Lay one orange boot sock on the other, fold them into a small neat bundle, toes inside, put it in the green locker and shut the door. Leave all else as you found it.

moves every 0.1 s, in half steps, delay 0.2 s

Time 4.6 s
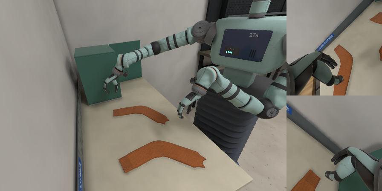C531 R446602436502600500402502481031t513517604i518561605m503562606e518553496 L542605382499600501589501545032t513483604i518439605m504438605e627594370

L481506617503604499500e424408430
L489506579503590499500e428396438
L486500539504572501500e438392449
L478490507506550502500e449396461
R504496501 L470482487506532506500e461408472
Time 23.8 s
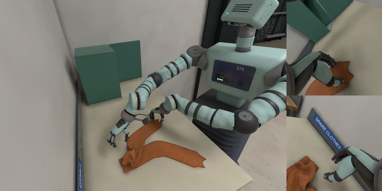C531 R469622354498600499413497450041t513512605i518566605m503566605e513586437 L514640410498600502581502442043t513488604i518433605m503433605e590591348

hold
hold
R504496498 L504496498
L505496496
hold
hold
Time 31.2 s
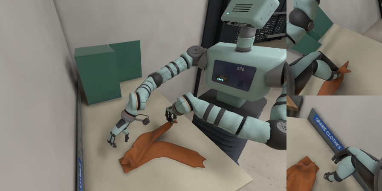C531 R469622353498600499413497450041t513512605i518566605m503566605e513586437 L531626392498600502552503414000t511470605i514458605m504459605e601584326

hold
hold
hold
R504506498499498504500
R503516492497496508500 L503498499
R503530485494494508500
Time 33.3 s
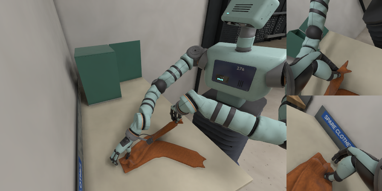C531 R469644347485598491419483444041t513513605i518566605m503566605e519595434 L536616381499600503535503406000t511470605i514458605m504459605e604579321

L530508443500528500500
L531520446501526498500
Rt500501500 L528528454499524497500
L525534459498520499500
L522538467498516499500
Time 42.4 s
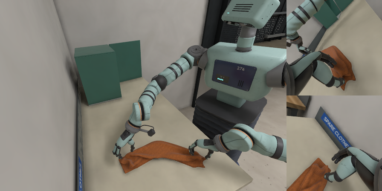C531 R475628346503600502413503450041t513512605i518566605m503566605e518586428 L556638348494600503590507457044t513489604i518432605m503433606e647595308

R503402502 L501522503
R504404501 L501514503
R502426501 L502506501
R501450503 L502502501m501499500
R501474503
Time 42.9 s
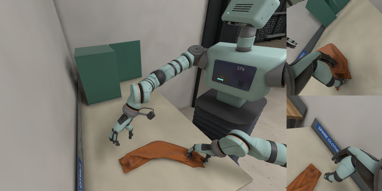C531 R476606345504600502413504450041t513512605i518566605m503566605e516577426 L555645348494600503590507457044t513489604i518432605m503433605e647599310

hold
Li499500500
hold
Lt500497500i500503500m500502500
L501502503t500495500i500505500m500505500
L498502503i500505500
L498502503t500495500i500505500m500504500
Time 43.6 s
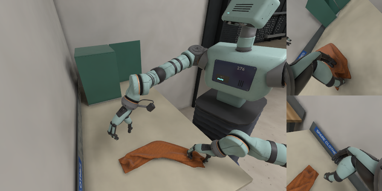C531 R475600345504600502413504450041t513512605i518566605m503566605e515574425 L555645348494600503590507457043t513489604i518433606m504433605e647599310

L497502505t500495500i500506500m500504500
L497502505i500506500m500504500
L495502504t500496500i500506500m500504501
L495502504t500496500i500506500m500504501
L497502505t500496500i500506500m500504501
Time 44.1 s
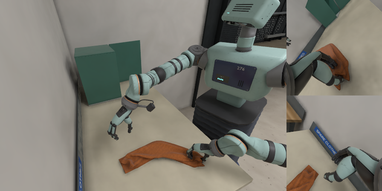C531 R475600345504600502413504450041t513512605i518566605m503566605e515574425 L554645349493600503590507457032t513484604i518440606m504440605e646599311

L497502505t500496500i500507500m500504501
L497502505t500496500i500507499m500504500
R502496501 L497502505t500495500i500507499m500504500
L498502503t500495500i500507499m500504500
L498502503t500495500m500504501
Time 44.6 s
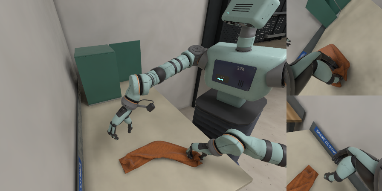C531 R475600345504600502413504450041t513512605i518566605m503566605e515574425 L552645349493600503590508457019t513479605i518448606m504447605e644600311

L495502504t500495500i500505500m500503501
L495502504t500494500i500505500m500504501
L498502503t500494500i500505500m500504501
L498504503t500493499i500506499m500504500
L498504503t500492499i500506498m500504500
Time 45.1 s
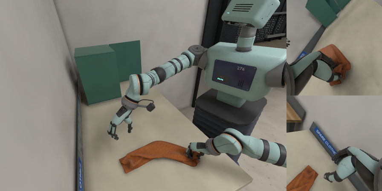C531 R475600345504600502413504450041t513512605i518566605m503566605e515574425 L551645350493600503590507457008t513474605i518454606m504453605e642600312

Lt500496499i500506498m500504500
Lm500504501
Lt501491498i499502500m500500499
Lt502484496i499506498m500501499
L502502501t503478493i498510496m500503498
L496490502500498500500t503478492m500504498
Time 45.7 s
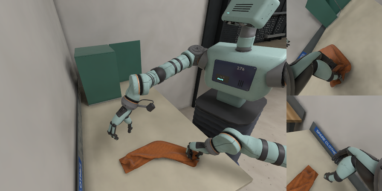C531 R475600345504600502413504450041t513512605i518566605m503566605e515574425 L550645350493600503590507457003t512473606i518458605m504457605e642600312

L489472505500496500500i498511495m500505498
L478448507498494499500
L466430511498490499500i500512495
L455426514500486500500
L445432514500484500500
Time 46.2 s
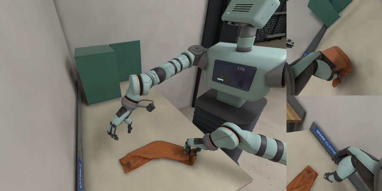C531 R475600345504600502413504450041t513512605i518566605m503566605e515574425 L547637351494600502592507461000t511470605i514458605m503458604e638597311

L433446518499480497500
L425462520499478497500
L420482519500476500500
L419502521500476500500
L422522520497476501500
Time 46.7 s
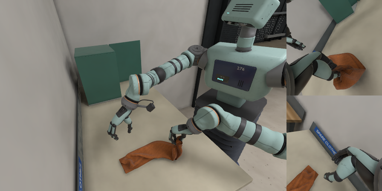C531 R475600345504600502413504450041t513512605i518566605m503566605e515574425 L528623355496600502597505478000t512470605i517458605m503458605e620589314

L429538518497478501500
L442556515499482502500
L457564510499486502500
L475554505499492502500
L488540504499496502500
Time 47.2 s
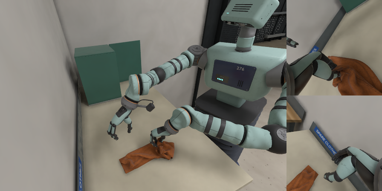C531 R475600345504600502413504450041t513512605i518566605m503566605e515574425 L509634360497600501600503497000t512470605i517458605m503458605e603591328

L498520503
hold
hold
hold
hold
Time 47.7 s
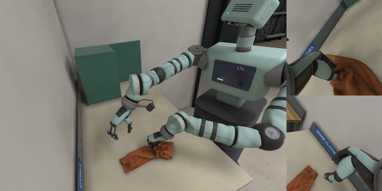C531 R475600345504600502413504450041t513512605i518566605m503566605e515574425 L506641360496600500600504500000t512470605i517458605m503458605e600595334

L503498499
hold
L503498499
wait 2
Lt502481493i499511495m501504498
Lt502489496i500503498m501498500
Lt501505499i501488501m500486501
Lt501516500i501482501m500482501
Lt501519500i501481500m500484500
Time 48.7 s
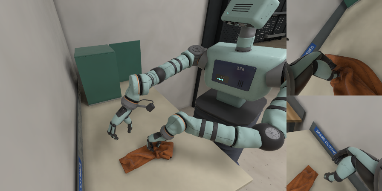C531 R475600345504600502413504450041t513512605i518566605m503566605e515574425 L506641360496600500600504500000t512469605i517457606m504456605e601595334

Lt500516500i500484499m500487500
Lt500507500i500491499
hold
Li500499500
hold
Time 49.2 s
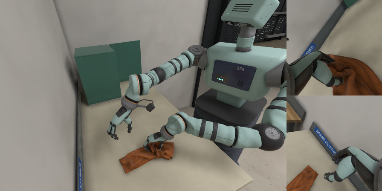C531 R475600345504600502413504450041t513512605i518566605m503566605e515574425 L506641360496600500600504500040t513487604i518435605m503435605e601595334

hold
L499496502
L493494503
L492494504
L492494504
L493492503
L493492503
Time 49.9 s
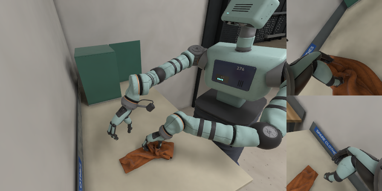C531 R475600345504600502413504450041t513512605i518566605m503566605e515574425 L504641361496600500600504500040t513487605i518434605m503434605e599594335

L496486502
L499478502
L502464501
L509452497
L533454486
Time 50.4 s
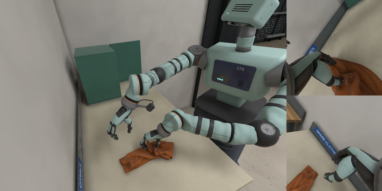C531 R475600345504600502413504450041t513512605i518566605m503566605e515574425 L502637361496600500600504500040t513487605i518434605m503434605e597593336

L559460472
L577468462500502500500
L588476457
L592480455501502498500
R503500502 L591480457501504498500
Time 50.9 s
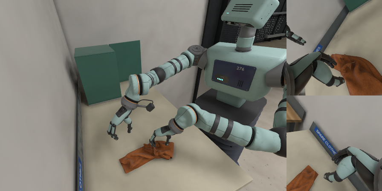C531 R475600345504600502413504450041t513512605i518566605m503566605e515574425 L516627354495600500600505500040t513487605i518434605m503434605e606591325

R502512504 L590480458
R502530504 L590480458501502498500
R502554501 L591480457501502498500
R502574501 L591480457501502498500
R503584502 L591480457500502500500
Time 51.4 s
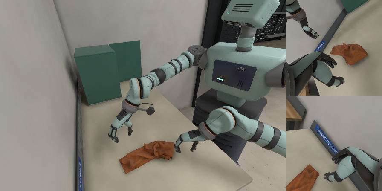C531 R475605345504600502413504450041t513512605i518566605m503566605e516576426 L540622342495600500600505497040t513487605i518434605m503434605e629590310

R502588504 L590480458500504500500
R502586504 L590480458
R502580504 L586480461
R502560504 L566486469499502497500
R502540504 L544490481
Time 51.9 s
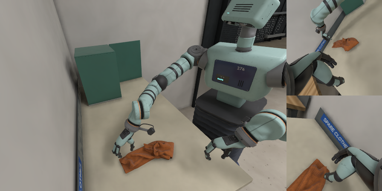C531 R475630345504600503414505450041t513512605i518566605m503566605e519586427 L565617330494600500600506495040t513487605i518434605m503434605e657582303

R501518503 L520494492
L506496499
hold
hold
R502496504
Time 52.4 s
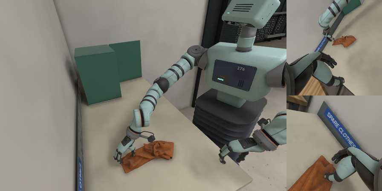C531 R475638345504600503413504450041t513512605i518566605m503566605e521590426 L572615326495600500600505494040t513487605i518434605m503434605e668576303

hold
hold
L499496504
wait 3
R504508505e498498499
R507520507
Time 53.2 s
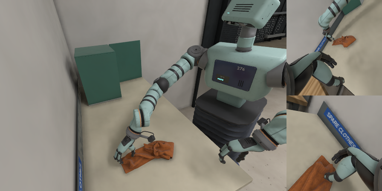C531 R475638345504600502413504450041t513512605i518566605m503566605e521590426 L572615326495600500600505494040t513487605i518434605m503434605e668576303

R507524504
R505524503
R502520504
R501514503
hold
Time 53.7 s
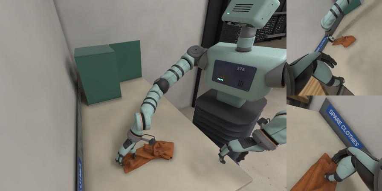C531 R476643346504600503413505450041t513512605i518566605m503566605e521591427 L572615326495600500600505494040t513487605i518434605m503434605e668576303

R502502504
hold
Rm500501501
Rt500503500i500497500m500498501
R504502505t500505500i500495500m500496501
hold
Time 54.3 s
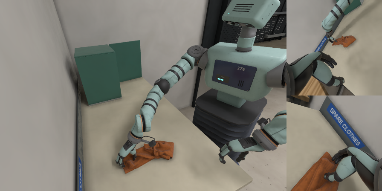C531 R476645346503600502413504450040t513512605i518566605m503565604e522592426 L572615326495600500600505494040t513487605i518434605m503434605e668576303

R506502506499500497500t500505500i500495500m500496501
R507502507t500505500i500495500m500496501
R507504507t500505500m500496501
R507504507t500505500i500495500m500496501
R507502507t500505500i500496500m500496501
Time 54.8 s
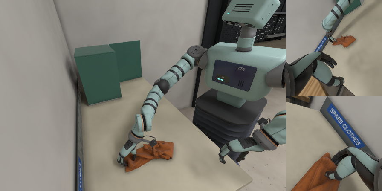C531 R477645346504600502414504450028t513518605i518559605m503559605e521592427 L572615326495600500600505494040t513487605i518434605m503434605e668576303

R507502507t500505500i500495500m500496501
R507502507t500505499i500495500m500496500
R507502507t500506499i500495500m500496500
R509502508t500505500i500495500m500496501
R509502508i500495500
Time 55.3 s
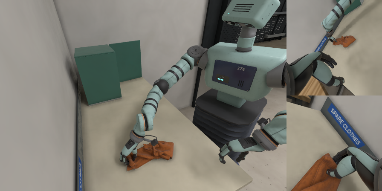C531 R479645347504600502413504450015t512525605i518553605m503552605e521594429 L572615326495600500600505494040t513487605i518434605m503434605e668576303

R507502507t500504500i500494500m500496501
R507504507t500506500i500494500m500495500
R506504506i500493499m500495500
R504502505t500507499i500492498m500495500
R504504505t500502499i499492498m500501500
